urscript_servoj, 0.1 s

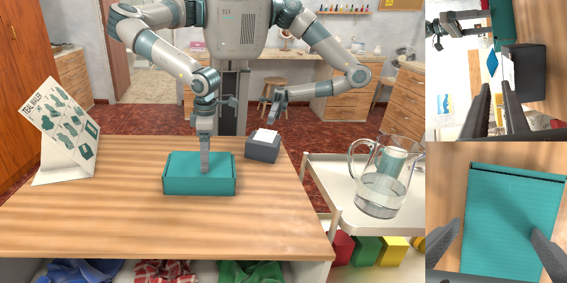R joints 89 30 -113 85 95 -68 -29, 642 -186 90, -7 1 -100, 99 -12 -7, 114. L joints 41 46 -124 133 -71 -81 17, 393 107 110, 88 -47 -11, -13 -1 -99, 19. Torso joints 708. Base. Camera 1388 -241 547, -88 9 -47, 10 100 1
servoj([1.5536, 0.5200, -1.9745, 1.4917, 1.6585, -1.1895, -0.5087]) # right
rq_move(29) # right
servoj([0.7204, 0.8043, -2.1644, 2.3180, -1.2453, -1.4082, 0.3011]) # left
rq_move(218) # left
set_torso([0.708])
set_base([0.000, 0.000, 0.0000])

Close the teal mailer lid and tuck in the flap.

servoj([1.5454, 0.5148, -1.9725, 1.4720, 1.6798, -1.2017, -0.5276]) # right
rq_move(30) # right
servoj([0.6684, 0.8469, -2.1523, 2.2602, -1.3120, -1.3517, 0.2980]) # left
set_torso([0.707])
